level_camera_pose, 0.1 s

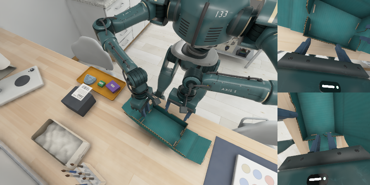R 4 580 272, 13 97 -20, -53 -10 -84, 24. L 144 576 259, -12 98 -17, -84 -1 54, 82. Base. Camera 646, -4 83 55, 100 5 0
R501645318513597480447490416024 L536644315488598483416499554082 B500500500

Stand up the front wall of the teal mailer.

R500647319513597482447492416024 L536645314489598482416500554082
